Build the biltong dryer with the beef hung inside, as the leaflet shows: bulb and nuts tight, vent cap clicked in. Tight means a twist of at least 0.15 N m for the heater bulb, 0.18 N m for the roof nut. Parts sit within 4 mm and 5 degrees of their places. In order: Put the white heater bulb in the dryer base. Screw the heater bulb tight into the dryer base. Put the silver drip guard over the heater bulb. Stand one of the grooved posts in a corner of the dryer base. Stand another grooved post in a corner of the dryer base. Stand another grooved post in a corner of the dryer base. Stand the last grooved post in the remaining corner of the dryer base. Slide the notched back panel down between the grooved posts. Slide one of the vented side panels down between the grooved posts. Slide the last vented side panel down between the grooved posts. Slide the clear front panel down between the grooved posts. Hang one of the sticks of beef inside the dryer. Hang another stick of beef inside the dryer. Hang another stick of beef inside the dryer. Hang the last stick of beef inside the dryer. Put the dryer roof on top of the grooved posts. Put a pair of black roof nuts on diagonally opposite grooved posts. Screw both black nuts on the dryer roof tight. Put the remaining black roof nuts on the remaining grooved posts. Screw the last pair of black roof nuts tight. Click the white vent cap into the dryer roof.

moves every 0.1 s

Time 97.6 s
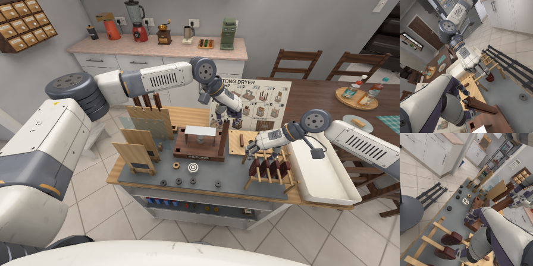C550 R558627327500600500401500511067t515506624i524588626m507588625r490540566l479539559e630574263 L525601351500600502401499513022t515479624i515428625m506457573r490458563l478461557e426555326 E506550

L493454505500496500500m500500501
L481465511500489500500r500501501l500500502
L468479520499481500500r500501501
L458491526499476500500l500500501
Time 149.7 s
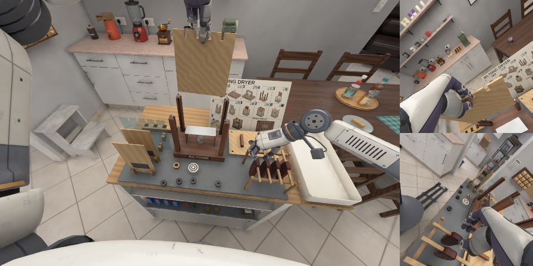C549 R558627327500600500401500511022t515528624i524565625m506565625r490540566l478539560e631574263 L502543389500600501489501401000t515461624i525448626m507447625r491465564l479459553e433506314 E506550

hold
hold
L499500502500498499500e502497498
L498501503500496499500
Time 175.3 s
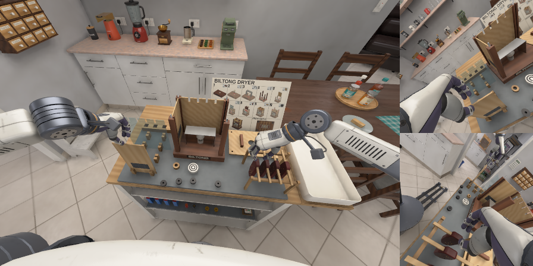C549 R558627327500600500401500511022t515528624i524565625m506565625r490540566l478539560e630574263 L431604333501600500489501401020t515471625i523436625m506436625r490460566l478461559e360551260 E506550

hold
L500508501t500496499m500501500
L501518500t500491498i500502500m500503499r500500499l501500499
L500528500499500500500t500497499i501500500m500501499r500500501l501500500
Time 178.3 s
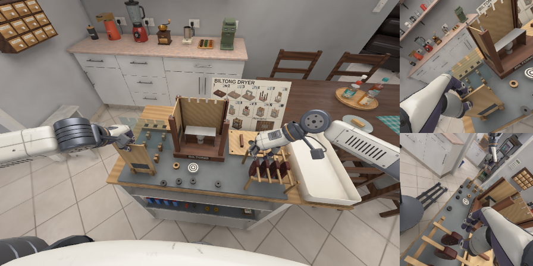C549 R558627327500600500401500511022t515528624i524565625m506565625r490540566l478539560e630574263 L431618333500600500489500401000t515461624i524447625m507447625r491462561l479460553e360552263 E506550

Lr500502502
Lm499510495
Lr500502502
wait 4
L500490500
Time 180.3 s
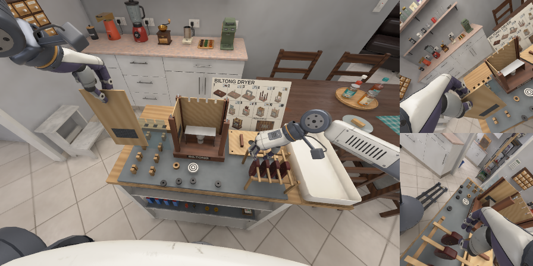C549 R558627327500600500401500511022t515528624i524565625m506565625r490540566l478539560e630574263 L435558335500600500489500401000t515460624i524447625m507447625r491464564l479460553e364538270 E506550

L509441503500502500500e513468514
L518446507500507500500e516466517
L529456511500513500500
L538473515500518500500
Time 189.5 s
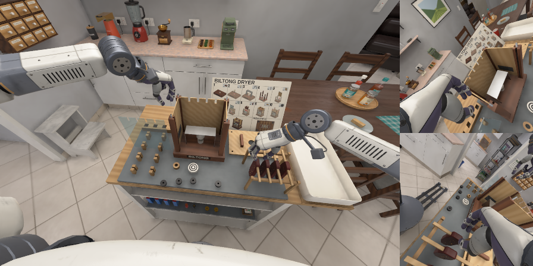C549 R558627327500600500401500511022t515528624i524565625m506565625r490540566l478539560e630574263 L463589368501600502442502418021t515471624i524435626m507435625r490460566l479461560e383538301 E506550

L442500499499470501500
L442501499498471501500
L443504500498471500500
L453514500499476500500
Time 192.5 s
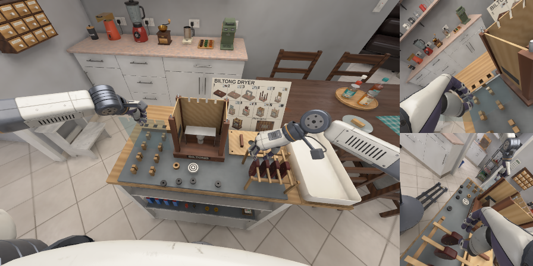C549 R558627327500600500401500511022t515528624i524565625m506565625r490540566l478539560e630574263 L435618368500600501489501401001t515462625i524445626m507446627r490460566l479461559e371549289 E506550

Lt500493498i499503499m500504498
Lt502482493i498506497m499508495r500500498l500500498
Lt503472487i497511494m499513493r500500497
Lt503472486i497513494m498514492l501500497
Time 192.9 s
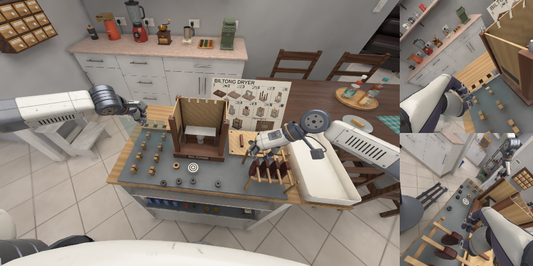C549 R558627327500600500401500511022t515528624i524565625m506565625r490540566l478539560e630574263 L435618367500600501489501401000t515460624i523446625m508446626r490460563l479461558e371549289 E506550

Lt503472487i497514494m498515492r500500497
Lr500500497l501499497
hold
Lr500500497l500500498
Lr500499497l500500498
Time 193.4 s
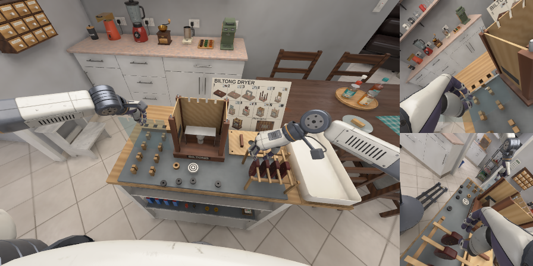C549 R558627327500600500401500511022t515528624i524565625m506565625r490540566l478539560e630574263 L435618367500600501489501401000t514460624i523447625m501447625r490460560l479460554e371549289 E506550

hold
Lr500502503l500499498
Lr500502503
Lr500502503
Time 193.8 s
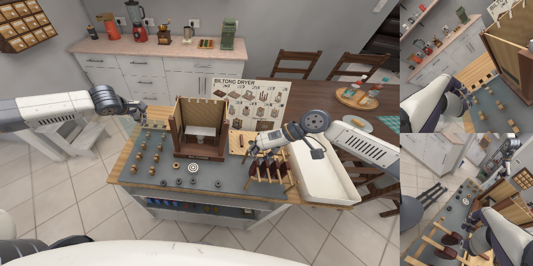C549 R558627327500600500401500511022t515528624i524565625m506565625r490540566l478539560e630574263 L435618367500600501489501401000t514460624i523447625m501447625r490462561l479459552e371549289 E506550

Lr500502503
hold
Lr500502502
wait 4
L500489500
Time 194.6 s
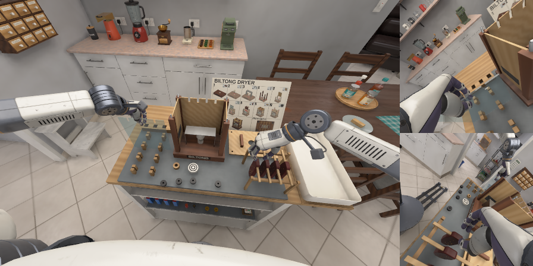C549 R558627327500600500401500511022t515528624i524565625m506565625r490540566l478539560e630574263 L435618367500600501489501401000t514460624i523447625m501447625r491464564l479459552e371549289 E506550

L500479500e499489497
L501466500e499488497
L501459499e499487496
L502450499e499486496
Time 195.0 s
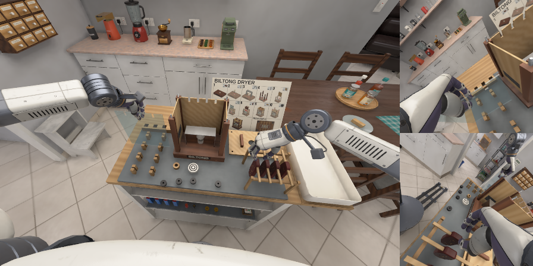C550 R558627327500600500401500511022t515528624i524565625m506565625r490540566l478539560e630574263 L435608367500600501489501401000t514460624i523447625m501448625r491464564l479459552e371546287 E506550

L502445499e500483496
L504440500
L504440500
L504440500
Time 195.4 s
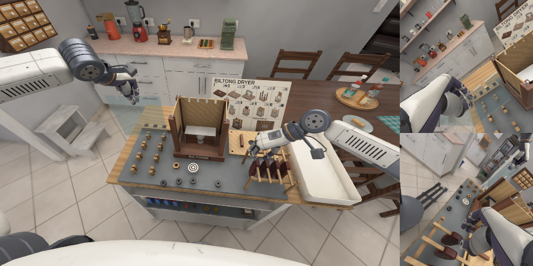C549 R558627327500600500401500511022t515528624i524565625m506565625r490540566l478539560e630574263 L436586367500600501489501401000t515460624i523446625m501448625r491464564l479459552e371539286 E506550

L503440499
L503440499
L504440499e509477504
L504440500e511475505
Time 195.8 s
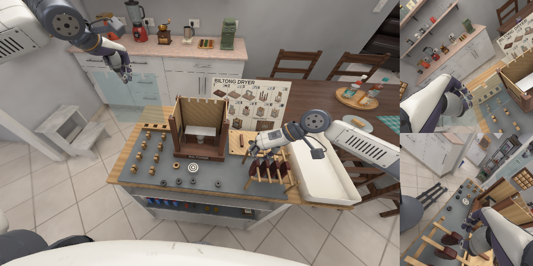C549 R558627327500600500401500511022t515528624i524565625m506565625r490540566l478539560e630574263 L437563367500600501489501401000t515460624i523446625m501448625r491464564l479459552e374532288 E506550

L505441499e513474506
L513444497e516474509
L524450495e520473512
L539465493e524474515
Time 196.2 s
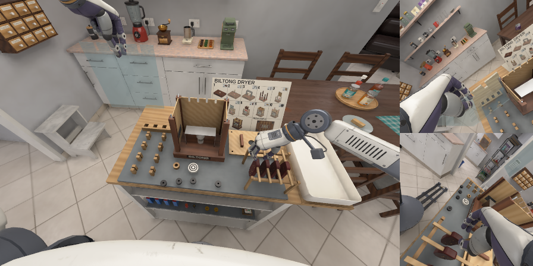C549 R558627327500600500401500511022t515528624i524565625m506565625r490540566l478539560e630574263 L442542366500600501489501401000t515460624i523446625m501448625r491464564l479459552e379522291 E506550

L550480491e527477518
L556493489e529480519
L558498489e531481519
L559500488e534481518
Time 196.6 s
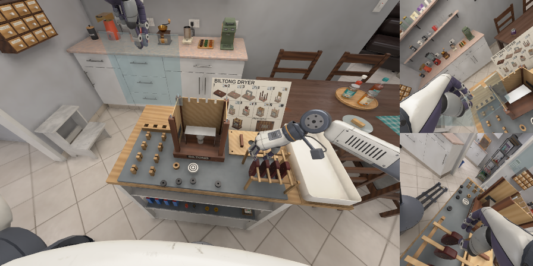C550 R558627327500600500401500511022t515528624i524565625m506565625r490540566l478539560e630574263 L462537362500600501489500401000t515460624i523446625m501448625r491464564l479459552e390514298 E506550

L557500488e536482518
L557499488e539483517
L557499489e541483516
L554503489e540486514
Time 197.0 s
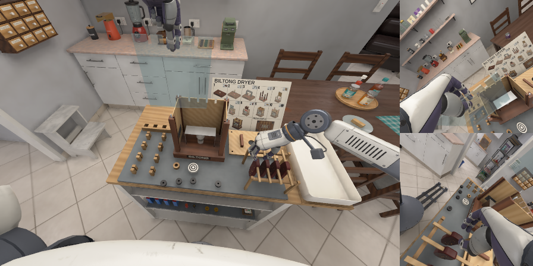C549 R558627327500600500401500511022t515528624i524565625m506565625r490540566l478539560e630574263 L484537358500600501489501401000t515460624i523446625m501448625r491464564l479459552e405507304 E506550

L547508491e536490512
L531513494
L514515497
L502511499
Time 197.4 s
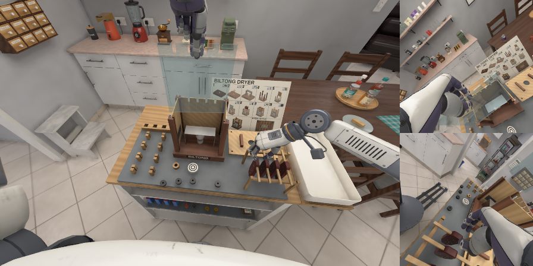C549 R558627327500600500401500511022t515528624i524565625m506565625r490540566l478539560e630574263 L498541355500600501489501401000t515460624i523446625m501448625r491464564l479459552e414505308 E506550

hold
L499500500
hold
hold
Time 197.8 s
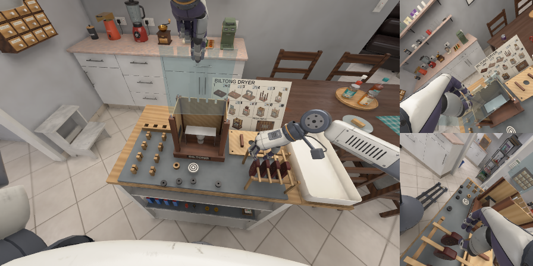C549 R558627327500600500401500511022t515528624i524565625m506565625r490540566l478539560e630574263 L498543355500600501489501401000t515460624i523446625m501448625r491464564l479459552e415506308 E506550

hold
L499499500500501500500
L499500501500503499500
L499500501500504499500
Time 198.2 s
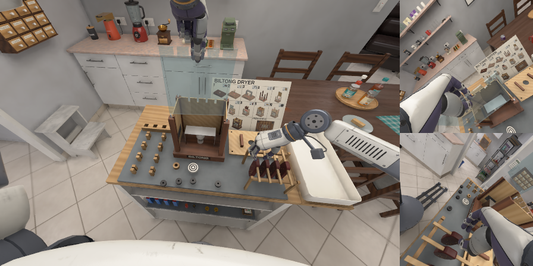C549 R558627327500600500401500511022t515528624i524565625m506565625r490540566l478539560e630574263 L498543355500600501487501401000t515460624i523446625m501448625r491464564l479459552e414506308 E506550

L500501501500504499500
L501501500500504499500
L501501500499504499500
L501501501499504499500
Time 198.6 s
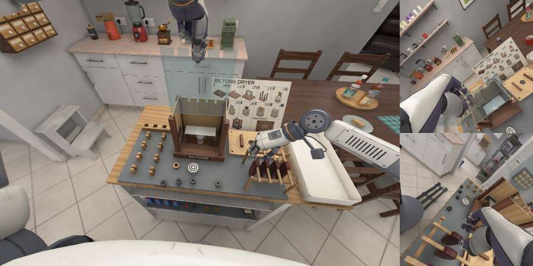C549 R558627327500600500401500511022t515528624i524565625m506565625r490540566l478539560e630574263 L498543355502600500482501402000t515460624i523446625m501448625r491464564l479459552e413508309 E506550

L500502501500503499500
L500506501
L500510500
L500512500
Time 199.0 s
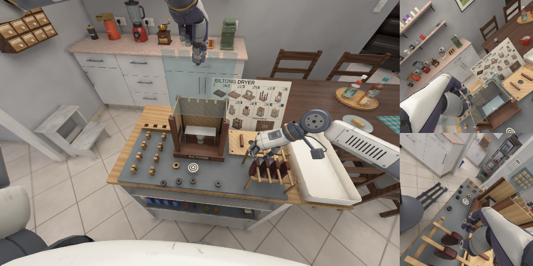C549 R558627327500600500401500511022t515528624i524565625m506565625r490540566l478539560e630574263 L498546356503600500479501402000t515460624i523446625m501448625r491464564l479459552e412509309 E506550

L500511499
L500507499
hold
hold
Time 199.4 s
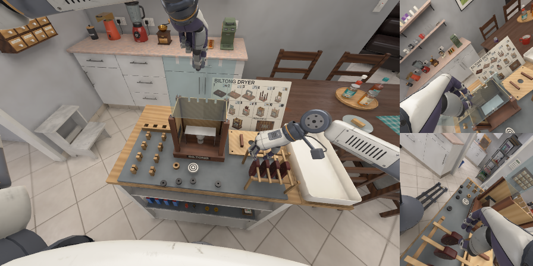C550 R558627327500600500401500511022t515528624i524565625m506565625r490540566l478539560e630574263 L498549356503600500479501402000t515460624i523446625m501448625r491464564l479459552e411511310 E506550

L500499500
hold
hold
hold
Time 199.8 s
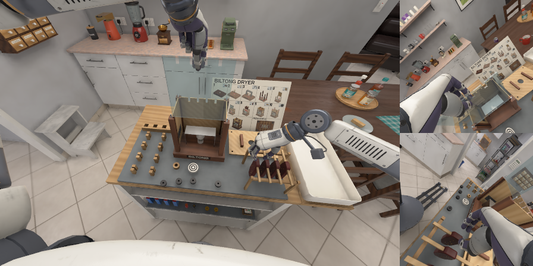C549 R558627327500600500401500511022t515528624i524565625m506565625r490540566l478539560e630574263 L498549356503600500479501402000t515460624i523446625m501448625r491464564l479459552e411511310 E506550

L500501499
L501503499
L501505499
L500505500
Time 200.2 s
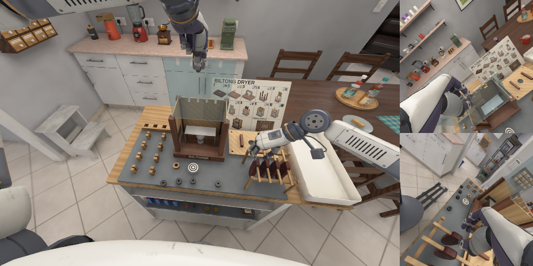C549 R558627327500600500401500511022t515528624i524565625m506565625r490540566l478539560e630574263 L498550356503600500479501402000t515460624i523446625m501448625r491464564l479459552e411511310 E506550

L500503500
hold
hold
hold
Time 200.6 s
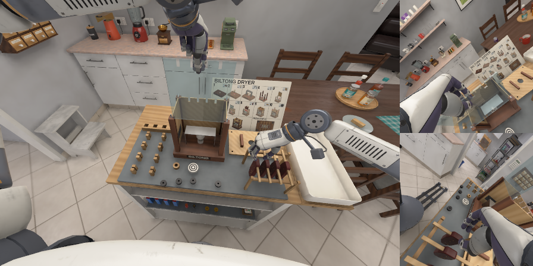C549 R558627327500600500401500511022t515528624i524565625m506565625r490540566l478539560e630574263 L498551356503600500479501402000t515460624i523446625m501448625r491464564l479459552e411511310 E506550

hold
hold
L500500499
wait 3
L500508499
L500519499e497505502
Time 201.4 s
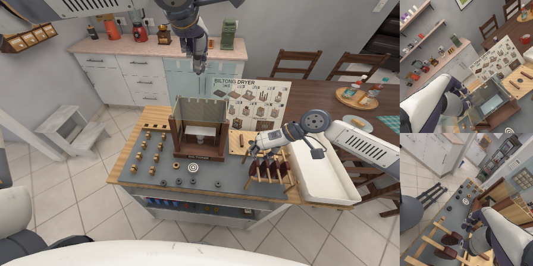C549 R558627327500600500401500511022t515528624i524565625m506565625r490540566l478539560e630574263 L498553355503600500479501402000t515460624i523446625m501448625r491464564l479459552e411512311 E506550

L499534500e496510504
L499541500e496514506
L499548500e497519508
L500550499e498520509
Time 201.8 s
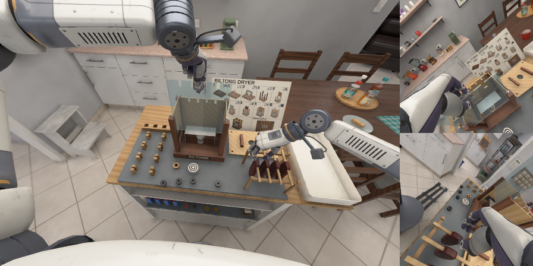C549 R558627327500600500401500511022t515528624i524565625m506565625r490540566l478539560e630574263 L498569355503600500479501402000t515460624i523446625m501448625r491464564l479459552e410517313 E506550

L500551499e499521509
L500550499e499521509
L499551499501500499500e500523509
L500549499e501523509
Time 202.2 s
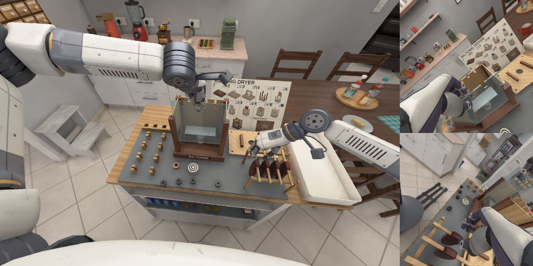C549 R558627327500600500401500511022t515528624i524565625m506565625r490540566l478539560e630574263 L498589355503600501479501402000t515460624i523446625m501448625r491464564l479459552e410525316 E506550

L499548499e503525509
L500544499e504523508
L499535499e504519506
L500523499e503513504
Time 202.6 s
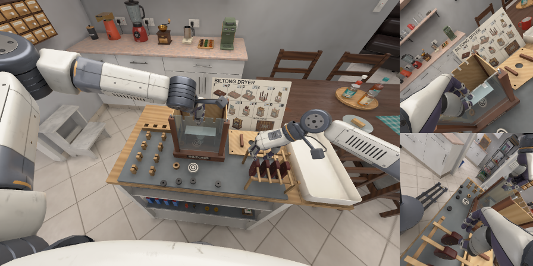C550 R558627327500600500401500511022t515528624i524565625m506565625r490540566l478539560e630574263 L498605355503600501479501402000t515460624i523446625m501448625r491464564l479459552e411534319 E506550

L500511499e501506502
L500504499
hold
hold
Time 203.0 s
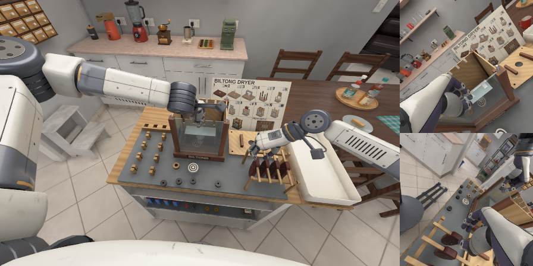C549 R558627327500600500401500511022t515528624i524565625m506565625r490540566l478539560e630574263 L498607355504600501479502402000t515460624i523446625m501448625r491464564l479459552e411536320 E506550

R500510499 Lt502485495i499507498m502507497r500501501
R499520499 Lt501500500i500501500m500501500r500500501
R499526498 Lt500502500i500498500m499498500r500499500
R500522499 L500498500t500504500i500496500m499496500r500499499
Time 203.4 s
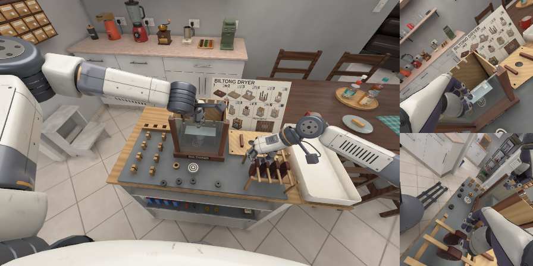C549 R558634327500600500401500511022t515528624i524565625m506565625r490540566l478539560e630577263 L498607355504600501479502402002t515463625i523445626m501447625r491464564l479459552e411536320 E506550

R500514499 L500489500t500509499i500490500m498488500r500499500l500501502
R500506500 L500478500t500518499i500481500m501482500r500498500l500501503
L500464500t500515500i500486500m503484500r500497502
L498456500500501500500t500509500i500491500m505490500l500501505e494475490
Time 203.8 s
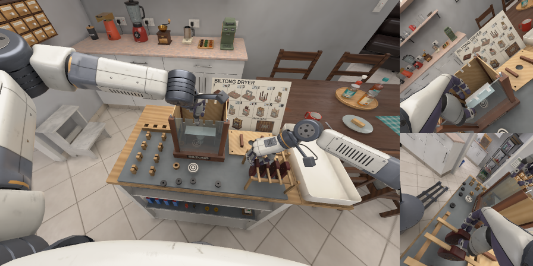C549 R558637327500600500401500511022t515528624i524565625m506565625r490540566l478539560e629578262 L498598355504600501479502402036t515479624i523428626m502429625r491462565l478460555e410532319 E506550

L489455502500504500500m504496500r499498501
L476461506500508501500m503499500l500500504
L460474510500513501500
L447486513500516501500
